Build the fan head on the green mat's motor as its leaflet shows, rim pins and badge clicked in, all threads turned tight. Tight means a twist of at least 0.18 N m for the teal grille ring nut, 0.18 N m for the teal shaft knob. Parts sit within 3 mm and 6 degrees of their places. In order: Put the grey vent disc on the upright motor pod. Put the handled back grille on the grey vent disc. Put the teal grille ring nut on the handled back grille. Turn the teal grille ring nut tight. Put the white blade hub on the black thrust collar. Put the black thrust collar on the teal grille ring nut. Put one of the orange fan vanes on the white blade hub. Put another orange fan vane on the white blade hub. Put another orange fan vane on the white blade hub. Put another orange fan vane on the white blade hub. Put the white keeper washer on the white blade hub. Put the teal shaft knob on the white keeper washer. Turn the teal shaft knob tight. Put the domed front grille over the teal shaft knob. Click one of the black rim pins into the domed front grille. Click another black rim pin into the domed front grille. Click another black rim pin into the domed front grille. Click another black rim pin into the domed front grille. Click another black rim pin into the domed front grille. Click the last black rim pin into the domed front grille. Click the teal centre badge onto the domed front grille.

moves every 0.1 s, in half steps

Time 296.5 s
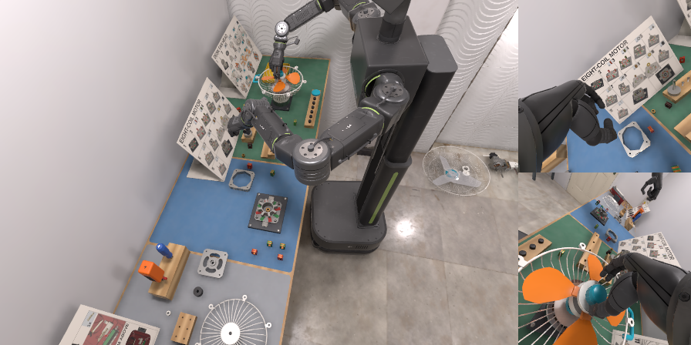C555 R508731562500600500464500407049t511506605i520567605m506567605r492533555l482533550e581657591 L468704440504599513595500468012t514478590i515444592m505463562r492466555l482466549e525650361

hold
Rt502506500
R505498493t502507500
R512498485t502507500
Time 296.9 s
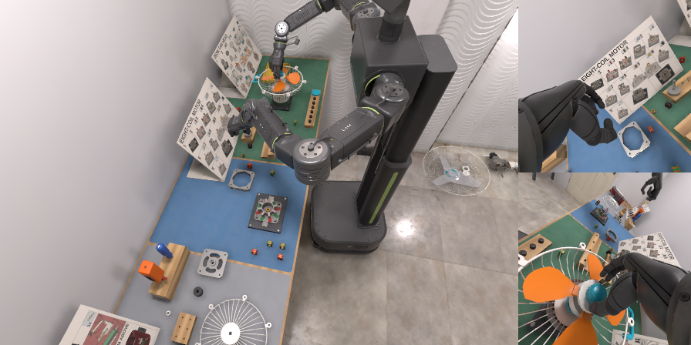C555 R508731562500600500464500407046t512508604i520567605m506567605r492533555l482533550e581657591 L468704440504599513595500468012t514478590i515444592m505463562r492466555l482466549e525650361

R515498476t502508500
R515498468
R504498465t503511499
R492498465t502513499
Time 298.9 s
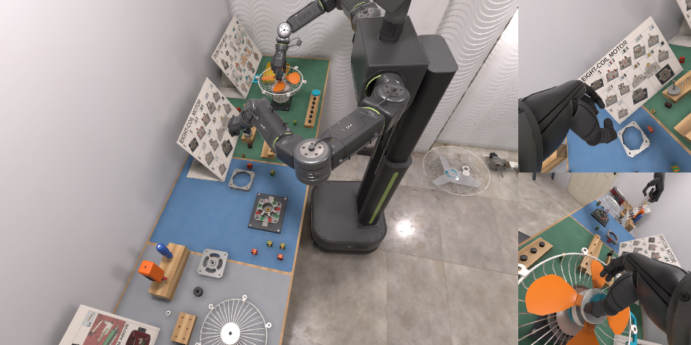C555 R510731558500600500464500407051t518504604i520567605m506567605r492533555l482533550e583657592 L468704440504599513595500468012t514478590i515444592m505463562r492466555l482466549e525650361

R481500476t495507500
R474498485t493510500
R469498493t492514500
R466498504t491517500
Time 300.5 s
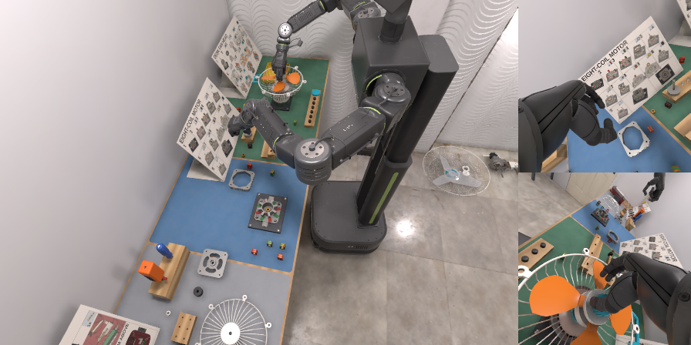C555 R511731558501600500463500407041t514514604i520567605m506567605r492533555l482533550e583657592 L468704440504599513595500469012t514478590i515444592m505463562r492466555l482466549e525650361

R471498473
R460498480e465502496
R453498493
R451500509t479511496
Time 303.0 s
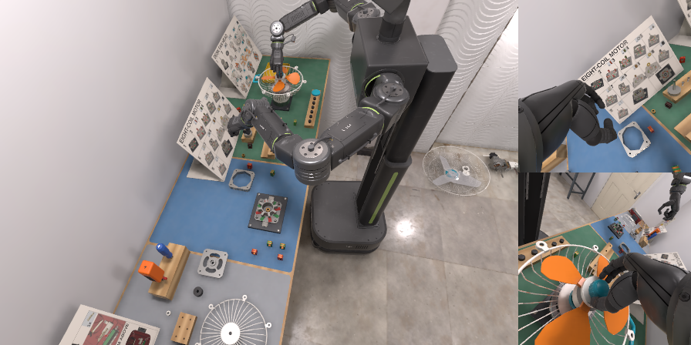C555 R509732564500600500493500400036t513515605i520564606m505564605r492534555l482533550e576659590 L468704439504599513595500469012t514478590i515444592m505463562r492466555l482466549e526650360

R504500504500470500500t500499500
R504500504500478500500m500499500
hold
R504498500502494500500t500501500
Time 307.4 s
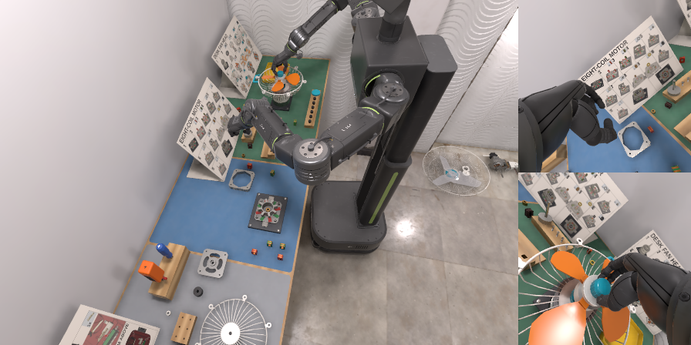C555 R509732564499600500400499497020t506523604i521556605m504556605r491536547l482535543e594653592 L468704440504599513595500468012t514478590i515444592m505463562r492466555l482466549e525650360

hold
R502498496i496484494m501485493
Rt517528488i497486495m501487494
R504498496502484498500t508512497i499494498m500494498
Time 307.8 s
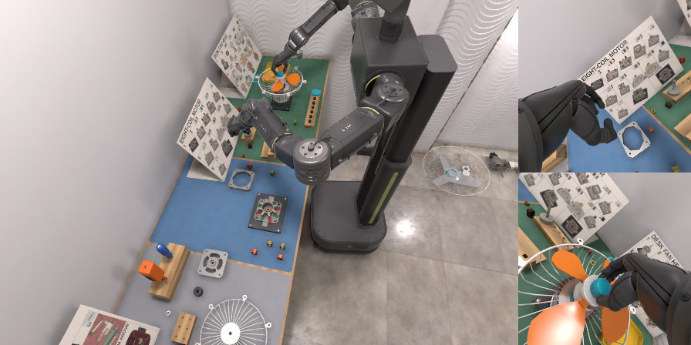C555 R509732564499600500400499496021t506523604i520556605m505556605r491536547l482535543e594653592 L468704440504599513595500469012t514478590i515444592m505463562r492466555l482466549e525650361

R504498496502462498500t500499500i501500500m499500500
R504498496500460500500i500501500m499501500
Rt500498500i500501500m499502500
Rt501499500i500502500m500502500
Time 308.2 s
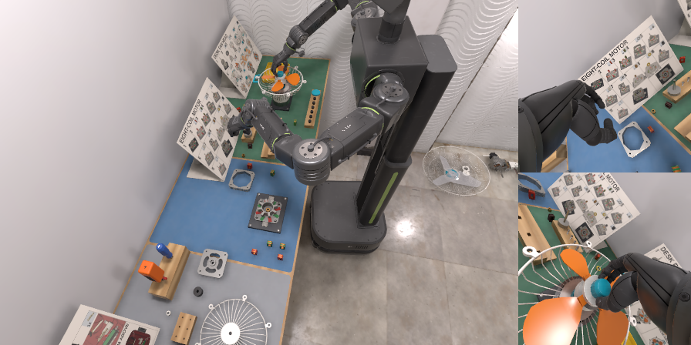C555 R509732564500600500403500477026t505520604i521558605m504558605r491536547l482535543e594653592 L468704440504599513595500469012t514478590i515444592m505463562r492466555l482466549e525650360

R502498498t501496500i500504500m500504500r500500501
Rt504492500i500508500m501508500l500499503
Rt505494500i499506500m501507500r500498505
Rt505497500i499502500m501503500r500499503l501498505
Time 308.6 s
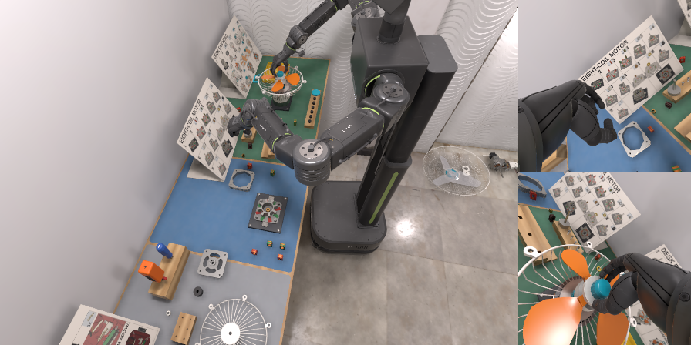C555 R509732564500600500403500477039t510514604i520565605m505565605r491535550l481534545e594653592 L468704440504599513595500469012t514478590i515444592m505463562r492466555l482466549e525650361

Rr500499506
Rl500500502
Rt501501501r500499504l500500501
R504498500r500500502l500500502
hold
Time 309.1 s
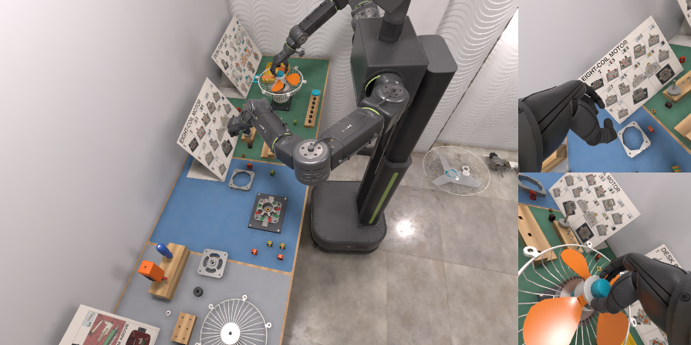C555 R509732564500600500403500477037t512514605i520564605m505565605r491534555l482533549e594653592 L468704440504599513595500468012t514478590i515444592m505463562r492466555l482466549e525650361

Rr500500501
hold
hold
Rt501497500i500503500m500502500
hold
hold
Rt500499500
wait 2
R502494498
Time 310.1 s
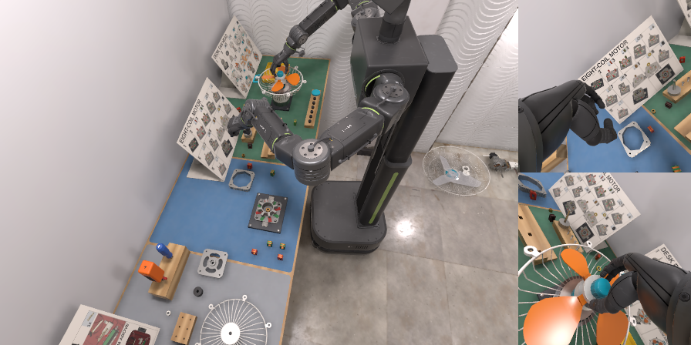C555 R509732564500600500403500477042t513512605i520567605m505567605r492534556l482533550e594653592 L468704440504599513595500469012t514478590i515444592m505463562r492466555l482466549e525650361

R502482498
R502464498
R502444498
R502432498
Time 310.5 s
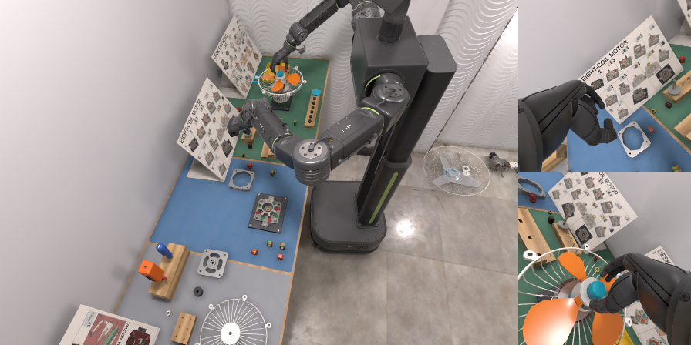C555 R509727564500600500403500477042t513512605i520567605m505567605r492534556l482533550e596652592 L468704440504599513595500468012t514478590i515444592m505463562r492466555l482466549e525650361

R502436498
R502452498
R502472498
hold
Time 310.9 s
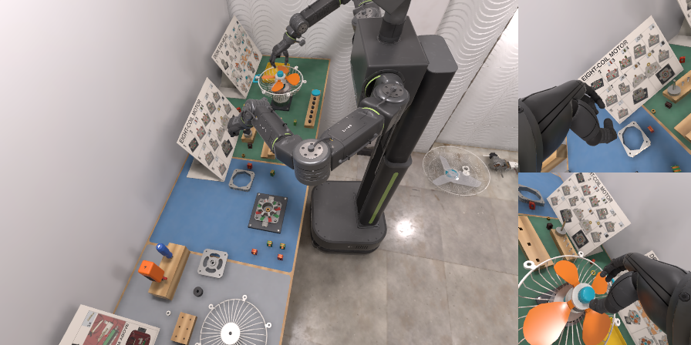C555 R509718564500600500403500477042t513512605i520567605m505567605r492534556l482533550e599650592 L468704440504599513595500469012t514478590i515444592m505463562r492466555l482466549e525650361

hold
hold
hold
Rt500497500i500505500m500502500
Rt500484500i500518498m500512499r500500507l501499503
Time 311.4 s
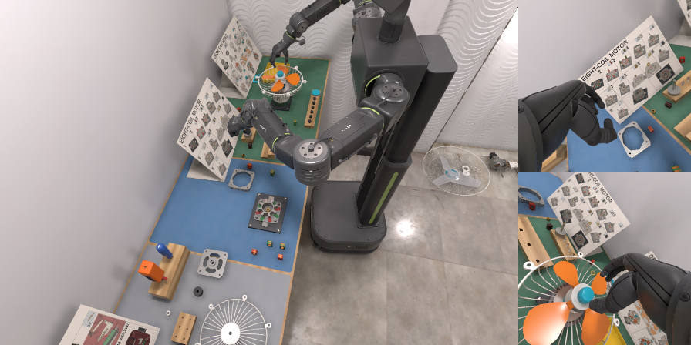C555 R509718564500600500403500477045t513511605i520569605m505568605r492534556l482533550e599650592 L468704440504599513595500468012t514478590i515444592m505463562r492466555l482466549e525650361

Rt497469494i499531492m500527495r498515532l500503520
Rt500463487i498536486m499535490r496548541l496527537
Rt499472485i498526487m498531487r496568528l492562526
Rt500484489i499515491r499565502l491566505
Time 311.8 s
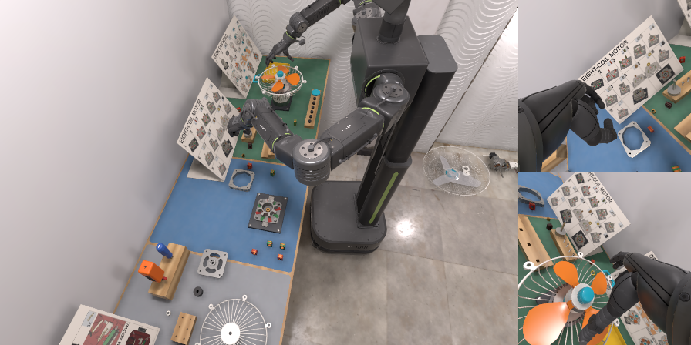C555 R509718564500600500403500477081t512473593i518606592m504604595r488585598l476571589e599650592 L468704440504599513595500469012t514478590i515444592m505463562r492466555l482466549e525650361

Rt501494494m499510494r502538490l496547486
Rt501497497r502516492l499520484
Rr501505497l500508491
R500502482502496500500
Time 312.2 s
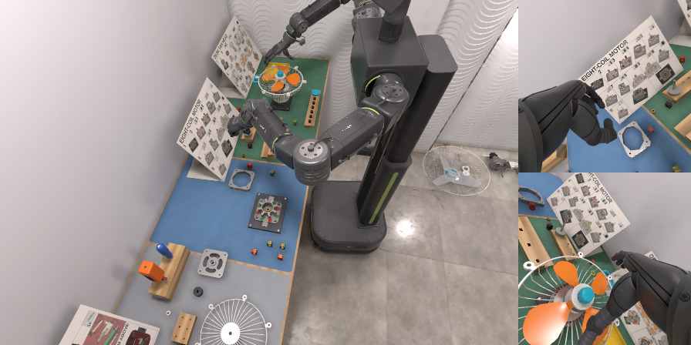C555 R509718564500600500403500477081t512469589i518610590m503611591r490611588l474604571e599650592 L468704440504599513595500469012t514478590i515444592m505463562r492466555l482466549e525650361

R498506462502492500500
R494514428500486500500
R489520399500482500500
R486524377500478500500
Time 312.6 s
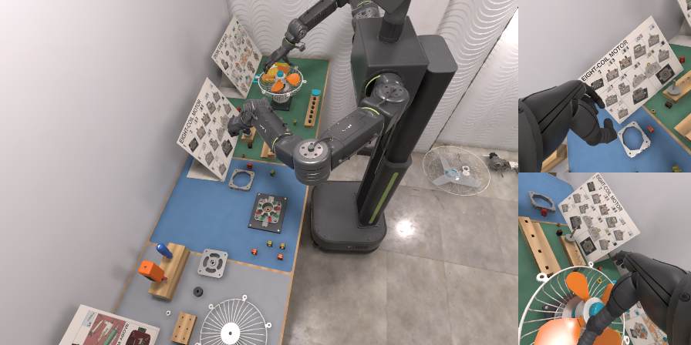C555 R508721552500600500405500469081t512469589i518610590m503611591r490611588l474605570e594652592 L468704440504599513595500469012t514478590i515444592m505463562r492466555l482466549e525650361

R485526367500476500500
R487528363500476500500
R485528361500476500500e398546483
R485528361500474500500e390550472
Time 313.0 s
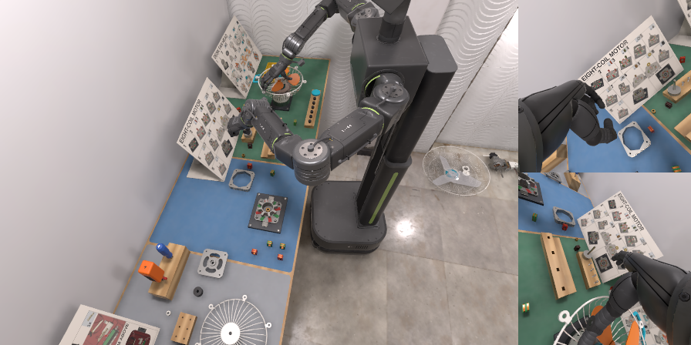C555 R505726529500600501410501456081t512469589i518610590m503611591r490611588l474605570e579660591 L468704440504599513595500469012t514478590i515444592m505463562r492466555l482466549e525650361

R485528361500474500500e389552464
R487528363500474500500e390552454
R487528363498474500500e393554443
R487528363498474502500e396552433
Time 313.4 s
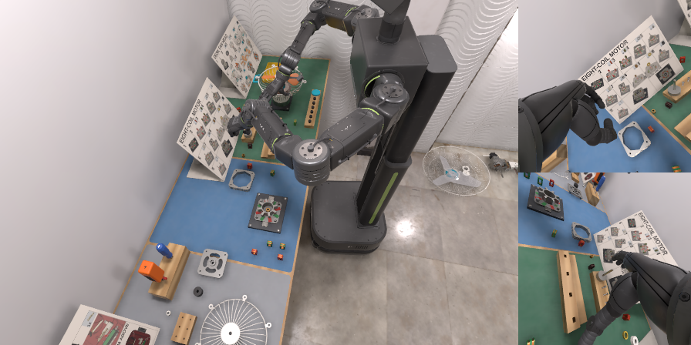C555 R502731508501600501417501444081t512469589i518610590m503611591r490611588l474605570e560669583 L468704440504599513595500469012t514478590i515444592m505463562r492466555l482466549e525650361

R487528361498474502500
R487528361500474502500
R487528363500476500500
R485526367500476500500
